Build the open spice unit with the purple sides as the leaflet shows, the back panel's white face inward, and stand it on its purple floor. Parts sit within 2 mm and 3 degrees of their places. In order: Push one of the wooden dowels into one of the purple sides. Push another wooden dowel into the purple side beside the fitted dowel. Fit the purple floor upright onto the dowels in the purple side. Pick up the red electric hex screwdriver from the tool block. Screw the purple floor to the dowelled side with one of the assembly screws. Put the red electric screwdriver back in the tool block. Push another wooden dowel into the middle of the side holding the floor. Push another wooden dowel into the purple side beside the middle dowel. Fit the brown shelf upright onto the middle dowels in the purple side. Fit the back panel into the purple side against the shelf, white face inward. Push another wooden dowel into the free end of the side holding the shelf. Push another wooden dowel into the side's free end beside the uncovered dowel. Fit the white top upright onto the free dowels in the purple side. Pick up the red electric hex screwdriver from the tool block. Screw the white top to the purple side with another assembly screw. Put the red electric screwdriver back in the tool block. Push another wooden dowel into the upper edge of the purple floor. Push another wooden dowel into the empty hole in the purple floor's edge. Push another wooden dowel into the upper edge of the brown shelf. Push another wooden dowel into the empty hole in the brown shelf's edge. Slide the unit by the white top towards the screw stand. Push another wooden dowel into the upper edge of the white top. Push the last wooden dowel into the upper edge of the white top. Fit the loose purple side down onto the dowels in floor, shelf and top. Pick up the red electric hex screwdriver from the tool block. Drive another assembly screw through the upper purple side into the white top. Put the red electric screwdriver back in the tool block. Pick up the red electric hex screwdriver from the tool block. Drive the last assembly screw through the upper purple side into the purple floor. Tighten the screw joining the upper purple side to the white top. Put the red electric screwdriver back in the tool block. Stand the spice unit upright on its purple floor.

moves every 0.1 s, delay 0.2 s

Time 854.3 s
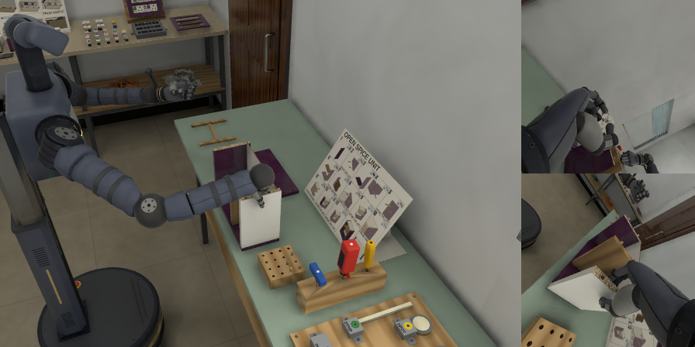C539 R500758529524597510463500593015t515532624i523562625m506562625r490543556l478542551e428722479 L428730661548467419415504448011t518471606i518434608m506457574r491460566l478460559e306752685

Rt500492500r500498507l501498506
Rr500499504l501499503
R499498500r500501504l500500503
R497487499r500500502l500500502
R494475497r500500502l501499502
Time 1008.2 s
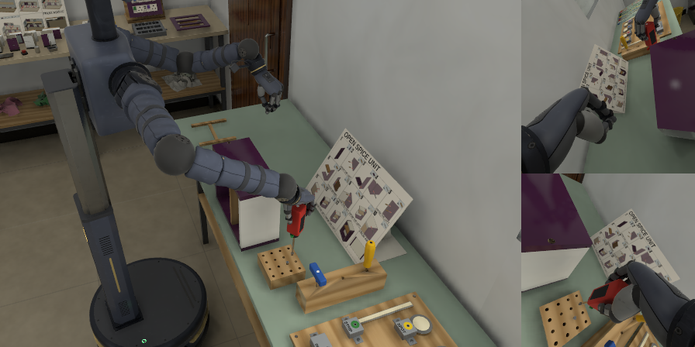C539 R526752508500600500552500586035t513522624i517572625m503572625r487572622l473568609e451664464 L507723612498600499420499560000t515456619i522453624m506453623r490457557l478459552e429706667

Lt500497497i500501500m497502499r500499498
Lt499506501i500496502m498498502r500499498l500499498
Lt499513503i501494502m502494503
Lt499511503r500501501l501501502
Lt500497499i498503499m500502498r500502504l501502504
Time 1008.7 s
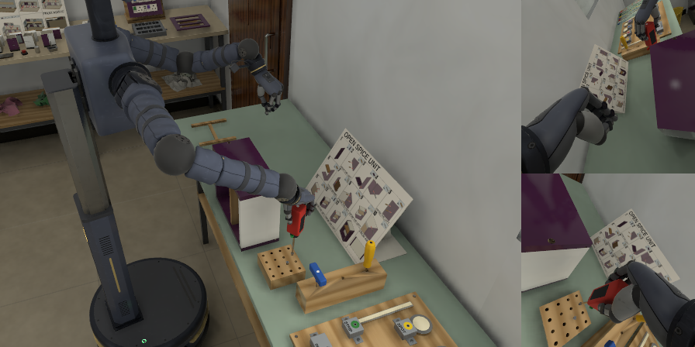C539 R526752508500600500552500586035t513522624i517572625m503572625r487572622l473568609e451664464 L507723612498600499420499560000t515458618i525451625m504453624r490456554l478457549e429706667

Lt504473488i495514493m499514491l501502504
Lt507458475i493522487m498522484l501501502
Lt506466479i493516490m497518487r500499499l500499499
Lt503474484i495510494m496514491r500499497l500499498
Lt502482489i498509496m497510494
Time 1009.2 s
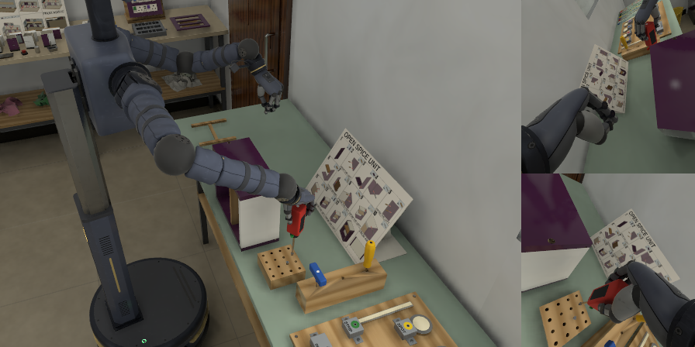C539 R526752508500600500552500586035t513522624i517572625m503572625r487572622l473568609e451664464 L507723612498600499420499560000t516456618i524455623m507453623r490458558l479459553e429706667

Lt501489494i500507498m497506497r499499498l500499498
Lt499497497i500502499m497502499r499499498l500499498
Lt498505501i500496502m498498502r500499498
Lt498513503i501493502m502494503r500499498l500499499
Lm501495503r500501501l501501502
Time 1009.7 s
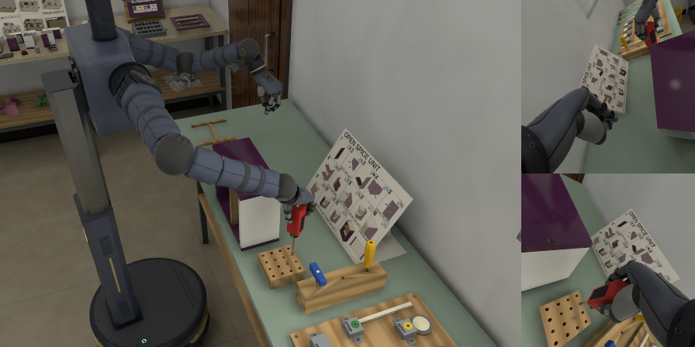C539 R526752508500600500552500586035t513522624i517572625m503572625r487572622l473568609e451664464 L507723612498600499420499560000t514456618i525454624m503454623r490456555l478457550e429706667

Lt499508502r500501504l501502503
Lt501490497i499503499m500506497r500502505l501502504
Lt505470487i495512494m499515490l501501503
Lt508457474i493521487m498522483r500500501l501500501
Lt506466479i494517489m498518487r500499498l500499499
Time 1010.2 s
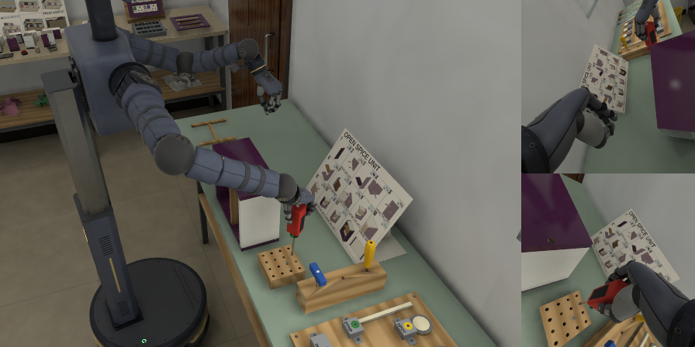C539 R526752508500600500552500586035t513522624i517572625m503572625r487572622l473568609e451664464 L507723612498600499420499560000t513462619i524453625m505452624r490458558l478459552e429706667

Lt504474485i497512493m496514491l500499498
Lt503481489i499508496m497510494r500499498
Lt502489494i501505498m497507497r500499498l500499498
Lt500497497i501501500m496503499r500499498
Lt499505500i500495502m498499501r500499498l500499498
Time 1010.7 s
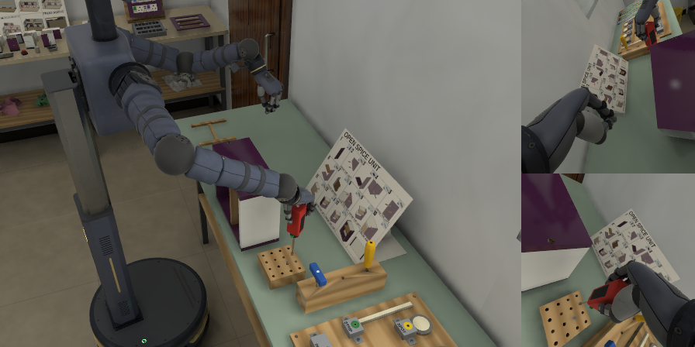C539 R526752508500600500552500586035t513522624i517572625m503572625r487572622l473568609e451664464 L507723612498600499420499560000t515456618i525455623m508452624r490457557l478458551e429706667

Lt499514504i501493503m502494504r499499498l500499498
Lt499512504i501495502m502495503r500501501l501501501
Lt500502502i499501500m501500500r500502503l501502503
Lt503477491i495514494m499512492r500502504l501502504
Lt507460478i492522488m498521485
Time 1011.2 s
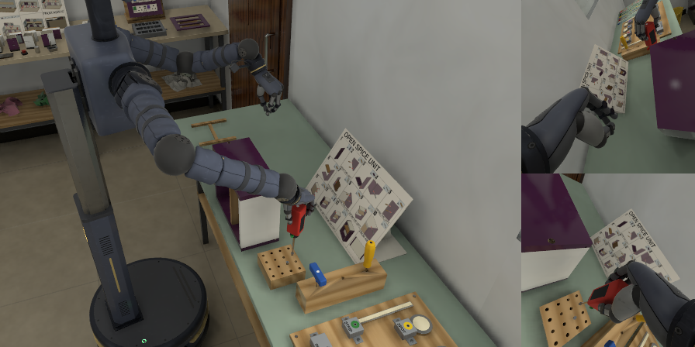C539 R526752508500600500552500586035t513522624i517572625m503572625r487572622l473568609e451664464 L507723612498600499420499560001t514465620i526448626m505449626r490456554l478457549e429706667

Lt506462476i493520488m496519486r500499500l501500500
Lt505471481i495513492m495515489r500499497l500499498
Lt504478486i498510494m496511492
Rt504550476i503469489m500484495r500492498 Lt502486491i500507497m498508495r500499498l500499498
Lt501493495i503505498m496504498r500499498l500499498
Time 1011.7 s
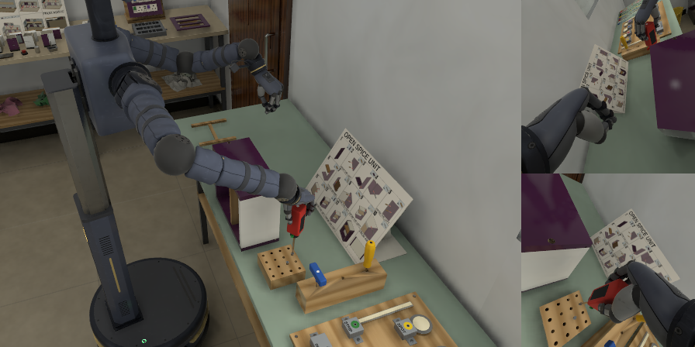C539 R526752508500600500552500586035t513522624i517572625m503572625r487572622l473568609e451664464 L507723612498600499420499560000t514456619i522454624m507453623r490457557l478459551e429706667

Lt501501499i506500501m497500501r500499498
Rt505551475i497475491 Lt499510502i502494502m498496503r499499498l500499498
Rt508551475i496477492 Lt499511503i501494502m501495503r499500500l500500501
Lt500508504i500497501m501497502r500501503l501501503
Ri497475491m500483494 Lt503483495i498507497m500509494r500502505l501502505
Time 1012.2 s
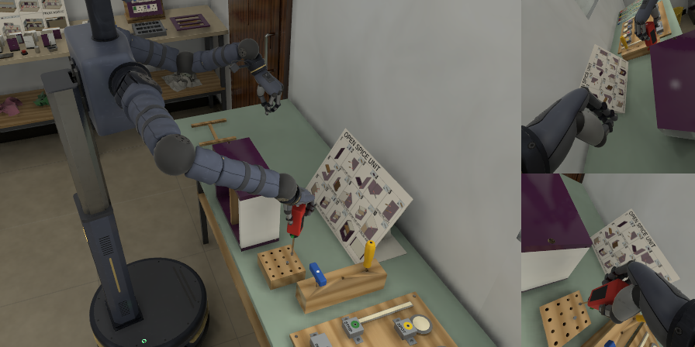C539 R526752508500600500552500586035t511521624i524570625m504572625r486573622l473568609e451664464 L507723612498600499420499560000t514462618i525451625m504451625r490456554l478457549e429706667

Lt506464482i495516491m498519487l501502503
Lt507459474i493521487m498521483r500500501l501500501
Lt506468479i494517489m498516488r500499498l500499498
Rt509551475 Lt504475485i497515492m497512492
Lt502482490i498510495m497509495r500499498
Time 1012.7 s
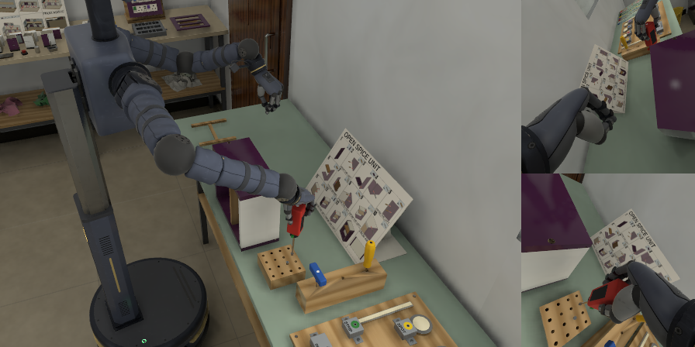C539 R526752508500600500552500586035t511521624i524570625m504572625r486573622l473568609e451664464 L507723612498600499420499560000t515456618i522453624m506454622r490458558l479459553e429706667

Lt501490494i500507498m497505498r500499498l500499498
Lt499497497i500502500m497501500r500499498
Lt497506501i499497502m498497502r500499498l500499498
Lt498513504i500494502m501493504r500499498
Rt509551474i497473490m500484494 Lr500501501l501501502
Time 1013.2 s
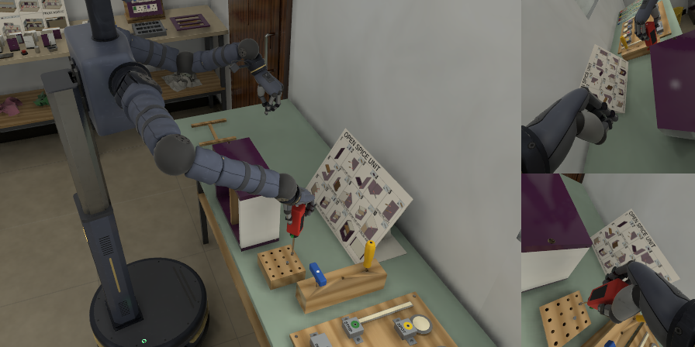C539 R526752508500600500552500586035t513521624i524570625m504572625r486572622l473568609e451664464 L507723612498600499420499560000t515455617i525453625m503455622r490456555l478457550e429706667

Lt499504501i500499500m500499501r500502503l501502504
Lt503479491i496512495m500511493r500502505l501502504
Lt506462479i493521489m499520486r500501503
Lt507462476i493520487m500519485r499500500l501500500
Lt505474484i495515491m500513491r500499497l500499498
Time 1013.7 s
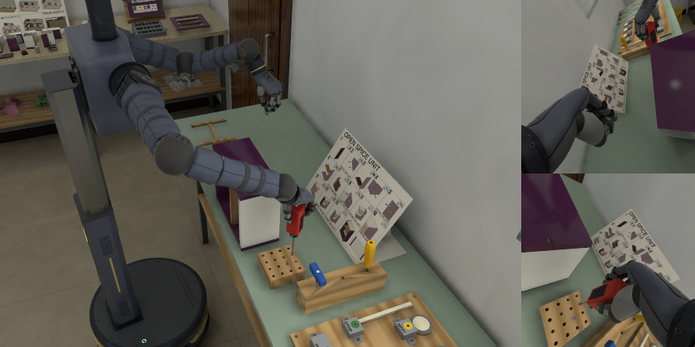C539 R526752508500600500552500586035t516521624i524571625m504572625r486571622l473568609e451664464 L507723612498600499420499560000t514457617i524454624m503455623r490458558l478459553e429706667

Lt502484490i497513493m499510493
Lt501491494i498510496m498507496l500499498
Lt499498497i501507498m498502499r500499498l500499498
Lt497504500i502504499m498498502r499499498
Rt505551475i496471490r502493498 Lt496512503i500497501m498494504r499499498l500499498
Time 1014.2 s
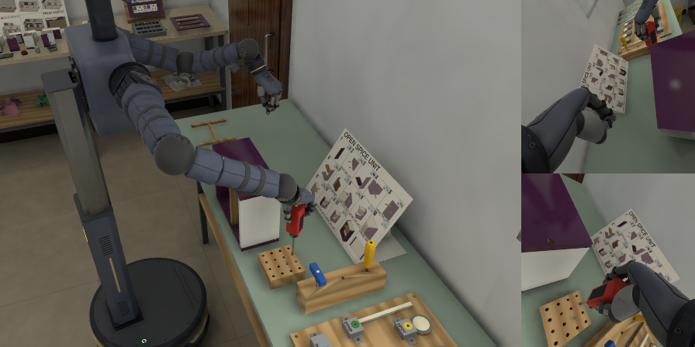C539 R526752508500600500552500586035t517521624i524571625m504572625r486570622l473568609e451664464 L507723612498600499420499560000t517453617i524451625m507456621r490457556l478458551e429706667

Lt497514504i500495502m500493505r500499500l500500501
Lt497513504m500493504r500501503l501501503
Rt503550475i501469489m501485495 Lt499500501i499502500m500500499r500502504l501502504
Lt503476491i496514494m499512492r500502504l501502504
R501500500 Lt507460478i493522488m498520485l501501502
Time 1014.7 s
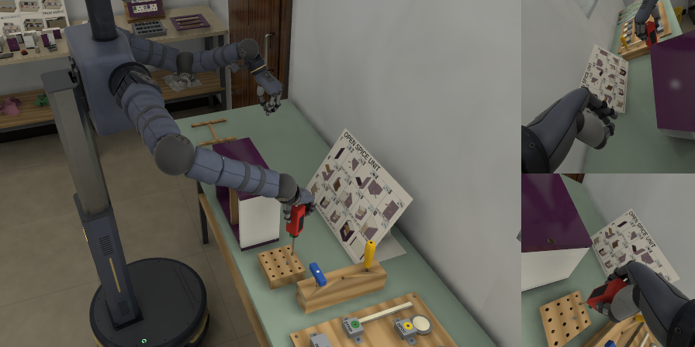C539 R526752508500600500552500586035t518522624i519572625m502571625r487570621l473568609e451664464 L507723612498600499420499560003t513467620i526448626m504450626r490457556l478458551e429706667

R500496500 Lt506464478i493517490m496518487r500499499l500499499
R500490500 Lt505473484i496510494m495514491r500499497l500499498
R500484500 Lt504481489i498507496m496511493
R500481501 Lt503489493i501504498m496507496r500499498l500499498
R499479501 Lt503497497i502501500m496504498r500499498l500499498
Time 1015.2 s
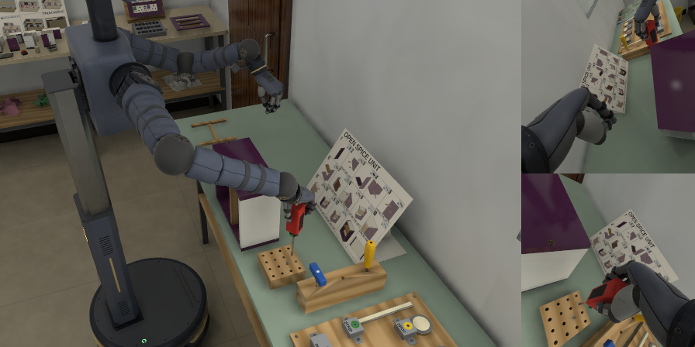C539 R526750507500600500552500586035t518521624i524571626m504572625r487571622l473568609e451664464 L508723612498600499420498560000t513456618i521455623m508452624r490457557l478458552e429706667

R499478500 Lt501505501i501495502m497500501r500499498
R500478500 Lt500513504i501493503m502495504r500499498l500499498
R500479500 Lm502495503r500500501l501501501
R500479500 Lt500504502i500499500m501500500r500501503l501502503
R499482501 Lt503479492i496512495m500511492r500502505l501502504
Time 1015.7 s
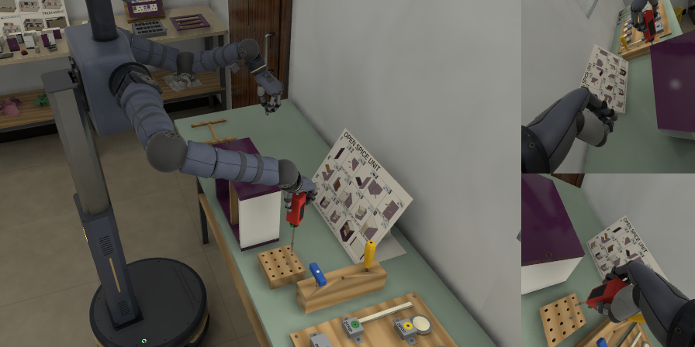C539 R526741508500600500552500586035t518521624i524571626m504572625r487571622l473568609e447661463 L507723612498600499420499560000t515460618i525451625m504451625r490456554l478457549e429706667

R499489501t502550475 Lt506461479i493521489m498520485r500501503
Lt507461476i493520488m499519485r499500500l501500500
Lt505474484i494516491m500512492r499499497l500499498
Lt503483489i497514493m498509495
Lt501490493i498511495m499505498l500499498
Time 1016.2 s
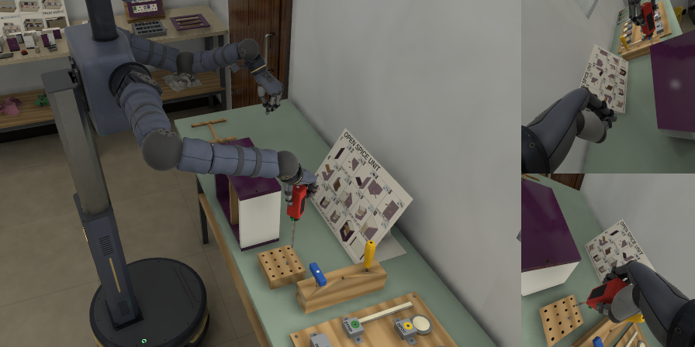C539 R526734508500600500552500586035t517521624i524571626m504572625r487571622l473568609e445659462 L507723612498600499420499560000t515452617i523452624m505457621r490458558l478459553e429706667

Lt500497497i501508498m498501501r500499498l500499498
Lt498503500i503504499m498496503r500499498
Lt496512503i499497502m498493505r500499498l500499498
Lt497514504i500495502m500492505r500499500l500500501
R499498501 Lm500493503r500501503l501501503
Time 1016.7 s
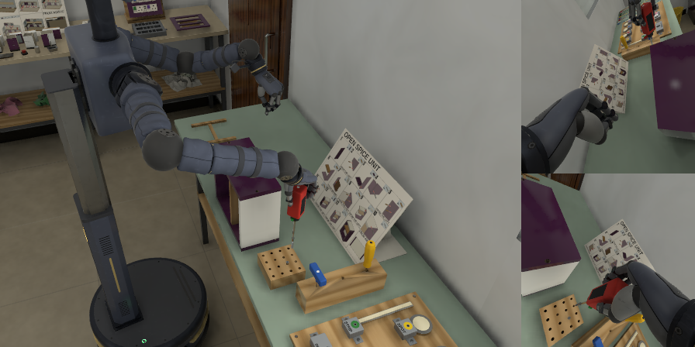C539 R526734508500600500552500586035t516521624i524571626m504572625r487571622l473568609e446659462 L507723612498600499420499560000t516455617i526452625m504457622r490456554l478457549e429706667

Lt501491497i498506498m500504496r500502505l501502504
Lt505469486i494517492m499515489
R499499500 Lt507458475i492524487m499522484r500500501
R499498500t502549476r502492498 L498500500t506467479i496518490m498518487r500499499l500500499
R499485500t501545480i496472490m501486495r502493498 L490502488498497496500t504474484i501515492m497512491r500500499l501500500
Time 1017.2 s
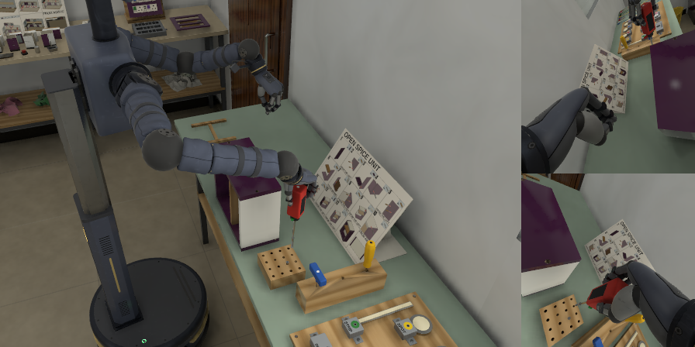C539 R526734508500600500552500586035t516521624i524571626m504572625r487571622l473568609e445659462 L507723612498600499420499560000t515457618i520452625m506454623r490458559l478459553e429706667

R500468501t500542483i495474491m501487496 L480505473496494491500t500494496i502499499m499497499r500502503l501501504
R499458501t500540485i496476492r501494498 L473507465494493488500t498513503i504485503m499485504r500501503l500501503
R497456500t500539485i498477492m500488496 L470507463494492487500i506489504m499490505r500502508l500501506
R498456500t500538486i500478493 L471507463494492488500t498512505i503498502m499498504r500501506
R500458501t501537486r500495499 L473507463494493488500t499505502i501506499
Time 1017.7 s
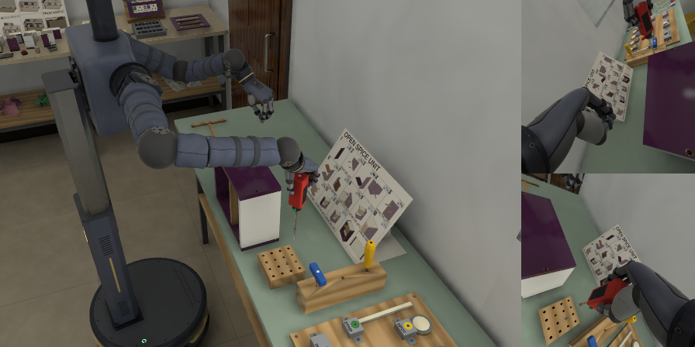C539 R526721508500600500552500586035t515521624i520571626m504572625r488572621l473568609e443657462 L500726600511599493416513552000t515459618i524444626m506446625r490459561l478460555e423714666

R501459500t501537487i499479493m500489496 L474508463494493488500t500502502m500505499
R500458500t502536487e501503500 L473508463494492488500t501500501i499504499e479526480
R499457501t502536488i499479494 L473508464494492488500t501500501i499502500e487515488
R497458502i500480494 L473508464494492488500t501502501i499503500m501502499e495506494
R492462506500499500500 L479513472495494491500t502492497i498508497m500507496r500500498l501500499e498502497
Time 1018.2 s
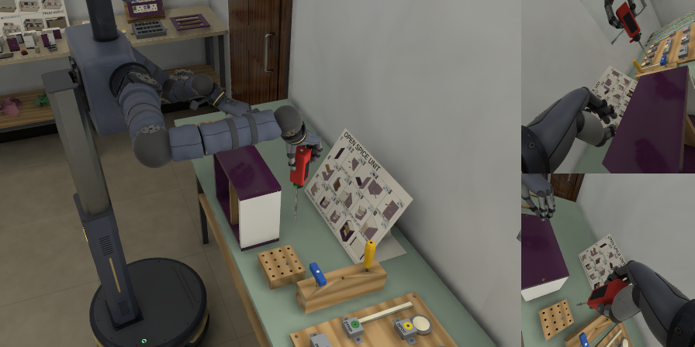C539 R526699508500600500552500586036t514521624i519571625m504572625r488572622l473568609e441656461 L486729579535593486415537537006t514468623i525447626m505448626r490460566l478461559e412730657

R486468512499497500500 L486519482497496494500t501498501i500501500m501501500r500499500l501500500e493506497
R479478518499495500500 L493523492498498497500m500499500r500499500e489509498
R473488521499494499500 L497523499i500497501r500500501
R469495522499494499500 L499517501t500497501i499500500m500499500
R469497522500494499500 L500510501t500495500
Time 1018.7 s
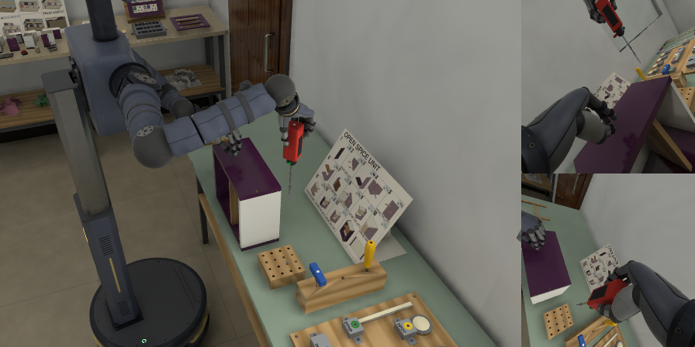C539 R519683513500600499547501588036t514520624i520571625m504572625r488572622l473568609e441656461 L479738568547587484418550527002t515466624i525449626m506450625r490459566l479460559e408733655

R470498522500494500500 L500507501t500495500
R470499522499494500500 L500506501t500495500
R471499522499494500500 L500507501t500497501
R472500521500495500500 L500508501t500498501
R481506515500496500500 L500508501501500500500t501497499i499504498m500504498
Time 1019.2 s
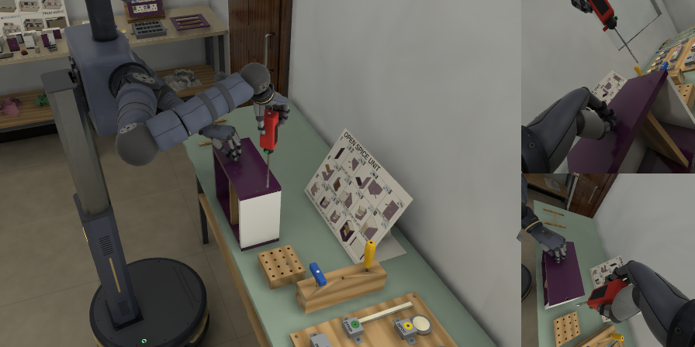C539 R502682525502600497537502593036t514520624i520571625m504572625r488572622l473568609e433653459 L479743568547586484418550527000t515459624i524449626m506449625r490460566l479461559e406735655

R492513507 L501507500t502487494i497510496m499510495r500500497l500500498
R500512501 Lt503477487i495517492m499516491
Lt504472484i495519491m498517489r500500497l500500497
Lt504475486i494519491m499516490r500500497
Rt503536488m501490497 Lt503483491i494512495m500512494r500500497l501500498
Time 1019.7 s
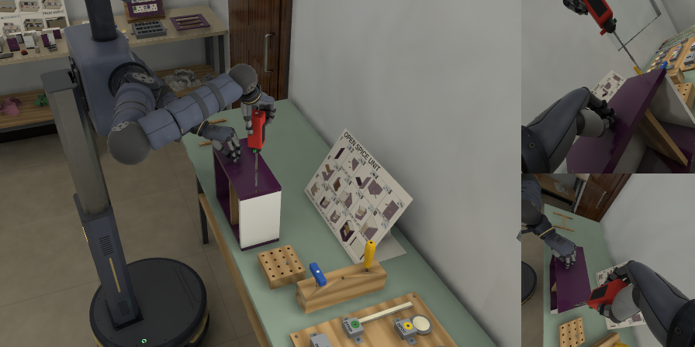C539 R495687530502600497533502594036t514520624i520571625m504572625r488572622l473568609e429652459 L478744568548586484418551528000t516451621i526451625m505451624r490460564l479460557e405736655

Lt502488494i496511495m499509496r500500497l501499498
Lt502493497i498509496m500507497r500499497l500499498
Lt502498500i499507498m501504499r500499498
Lt502503501i500504499m502502500r500499500
Lt500504501i498503499m501501500l500500501
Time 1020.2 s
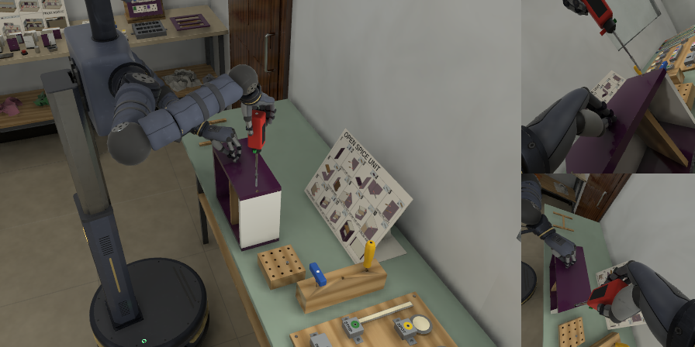C539 R495686530502600498533502594036t514520624i520571625m504572625r488572622l473568609e429652459 L478744568548586484418551528000t515451621i524452625m505452624r490460560l479459554e405736655

Lt499505501i499502499m500500501
hold
Lt499504501i500502500
Lt500501500i499503499m500501500r500500501
Lr500500502l501501501
hold
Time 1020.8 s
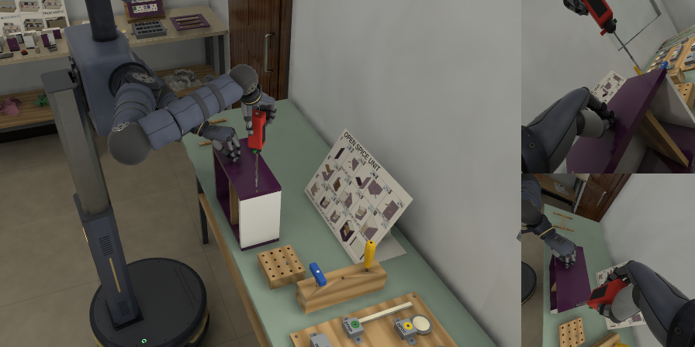C539 R495686530502600498533502594036t514520624i520571625m504572625r488572622l473568609e429652459 L478744568548586484418551528000t515453622i525452625m505452624r490459560l478459555e405736655

R501499500 Lt500501501l500501501
Lt500500501i498504498m501502499l500500501
R501500500
Rt504536488r500496499
Lt500504501i499503499m499500500l500500499
R500500500 Lt500501500i497505498m500502499
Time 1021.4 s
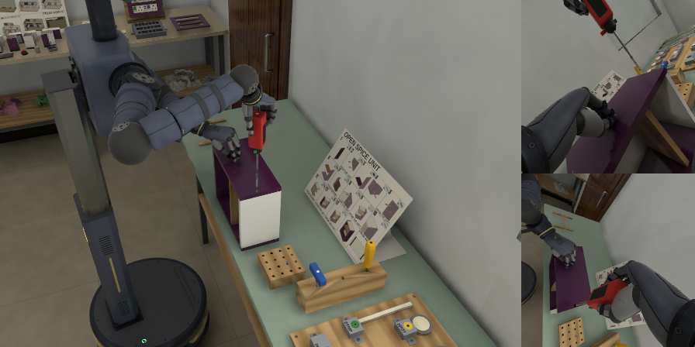C539 R496687530502600497533502594036t514520624i520571625m504572625r488572622l473568609e429652459 L479744568548586484418551528000t516452622i525451625m506452624r490459562l479460556e405736655

R501502500 Ll501500500
R501505500
R501505501
R500505501 Ll500500501
R500504500
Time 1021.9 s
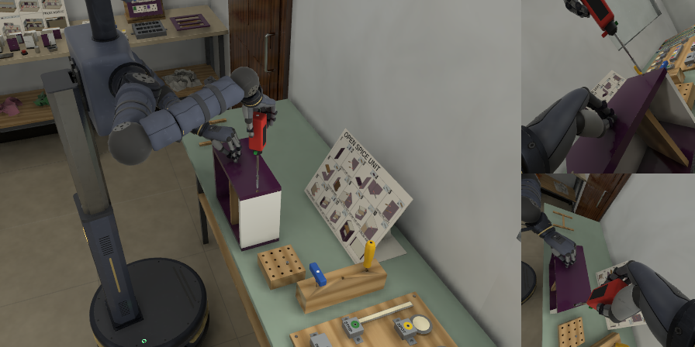C539 R496688530502600497533502595036t515521624i520571625m504572625r487572621l473568609e429652459 L479744568548586484418551528000t516453622i524450625m506452624r490459562l479460556e405736655

R500503499
R500502500
R500502500
R500503500
R500503500
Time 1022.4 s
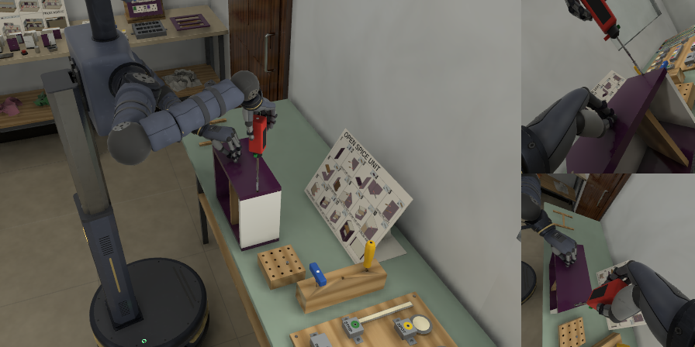C539 R496691530502600498533502594036t515521624i520571625m504572625r487572621l473568609e429652459 L479744568548586484418551528000t516453622i524450625m506452624r490459562l479460557e405736655

R500503500
R500502500
hold
hold
Rt502535488
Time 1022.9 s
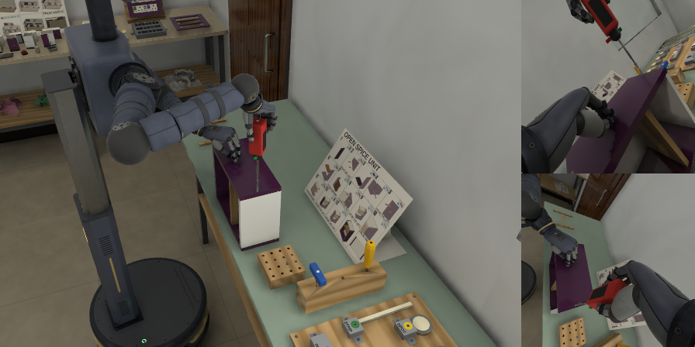C539 R496693530502600498533502594036t515521624i520571625m504572625r487572621l473568609e429652459 L479744568548586484418551528000t516453622i524450625m506452624r490459562l479460557e405736655

hold
R500501500
R500502500
R500503500
R500503500
R500504500
R500503500
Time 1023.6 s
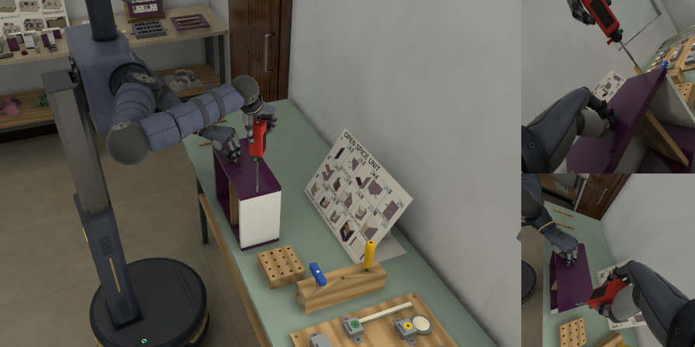C539 R496694530502600497533502595036t515521624i520571625m504572625r487572621l473568609e428652458 L479744568548586484418551528000t516453621i524450625m506452624r490459562l479460557e405736655

R500502500
hold
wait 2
R499500500t502541484i500476492m500488496
R498501500501500499500t504550477i500471490m500485495r501494499
R497501499t504551476i500470489
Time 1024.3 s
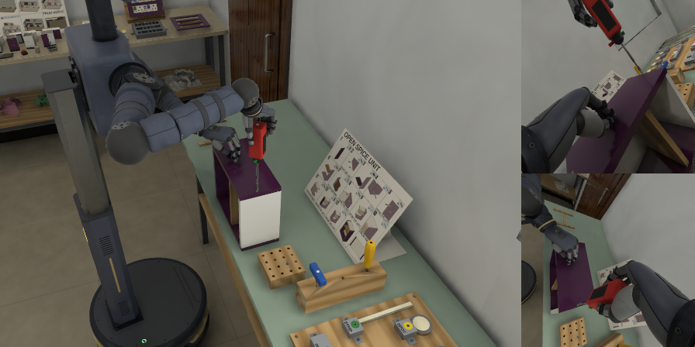C539 R496696530502600497533502594036t515521624i520571625m504572625r487572621l473568609e428652458 L479744568548586484418551528000t516453622i524450625m506452624r490459562l479460557e405736655

R497502499t505553474i501468488m501482494l500498500
R498503499500501500500r500494499
R499504500
R500504500499500501500t508554473i490472489r500493499l500499500
R501505500i489486493m501476491r503488497
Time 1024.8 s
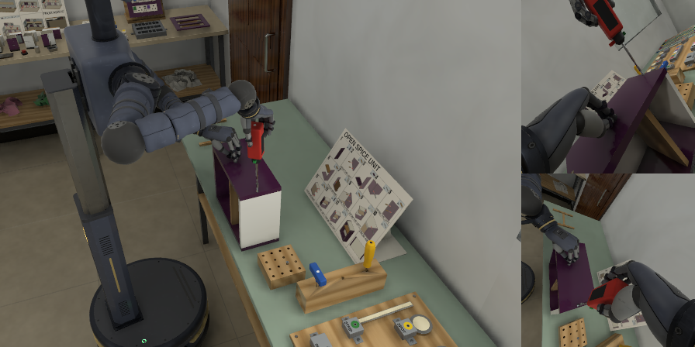C539 R495696529503600499533500594034t513520625i530568625m505572625r488572622l472566609e426652458 L478744568548586484418551528000t516453621i524450625m506451624r490459562l479460557e405736655

R501506499t510548475m501473491
hold
R500506498
R501506499500501501500t515546476i496483493m505472490r503486496
R501507499
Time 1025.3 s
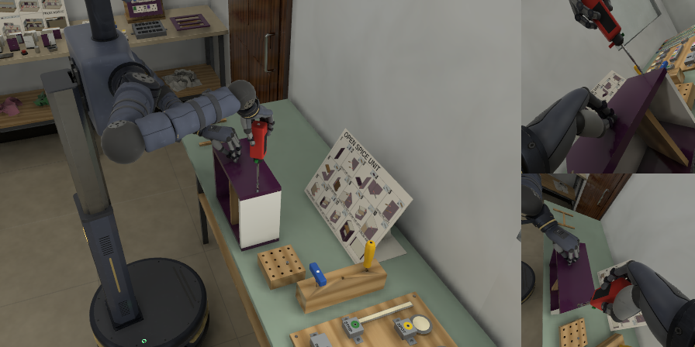C539 R495696530503600498533501594027t508526623i524560623m500577626r486577623l472565609e426652458 L478744568548586484418551528000t516453621i524450625m507451624r490459562l479460557e405736655

hold
R502507498
R502507498t516547476r502487497
R502508498499501501500
hold
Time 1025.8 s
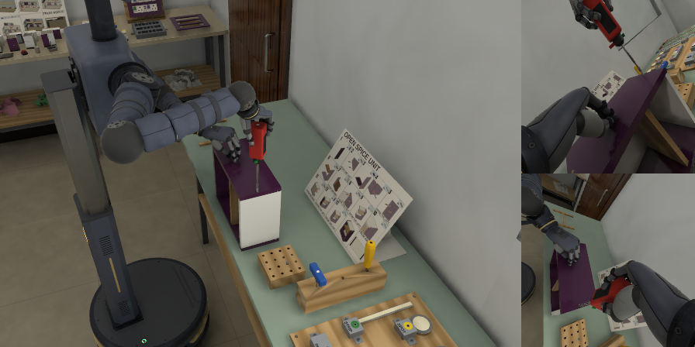C539 R494697530503600499533500594027t509526623i524560623m501577626r487577622l472565609e426652458 L478744568548586484418551528000t516453621i524450625m507451624r490459562l479460557e405736655

R501508498t517547475i495482492
hold
R501508498
Rt519547475i498483493m504472489
R503507498t521548474
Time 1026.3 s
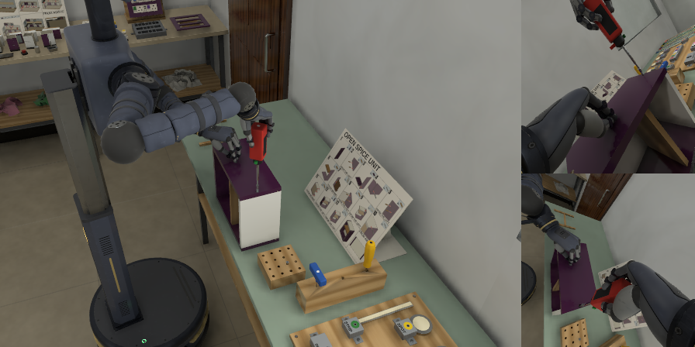C539 R494698530502600499532500595027t508526623i522560623m501576626r486577622l471565609e426652458 L478744568548586484418551528000t516453621i524450625m507451624r490459562l479460557e405736655

hold
hold
Ri496482492
hold
R501504499t519548474
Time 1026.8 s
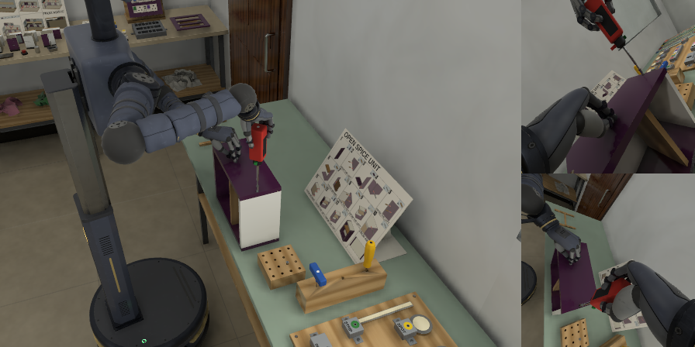C539 R494699530502600499532501595027t511526623i524560623m502576626r487576622l472565609e426652458 L478744568548586484418551528000t516453621i524450625m507451624r490459562l479460557e405736655

hold
hold
hold
hold
hold
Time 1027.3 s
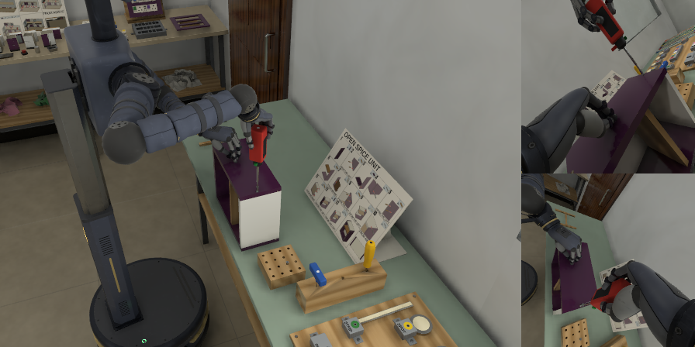C539 R494699530501600498532501595027t510526623i523560623m501576626r487576622l471565609e426652458 L478744568548586484418551528000t516453621i524450625m506451624r490459562l479460557e405736655

Rt519548473i497483493m503472488
hold
hold
hold
hold
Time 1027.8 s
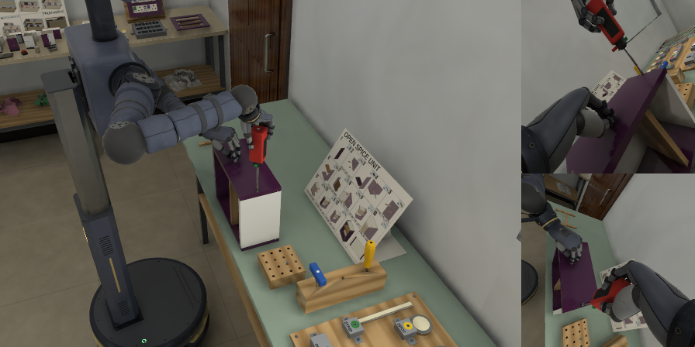C539 R494700530501600498532501595027t510526623i523560623m501576626r487576622l471565609e427652458 L478744568548586484418551528000t516453621i524450625m506451624r490459562l479460557e405736655

hold
hold
hold
hold
Rm504471488r501488497l500500499
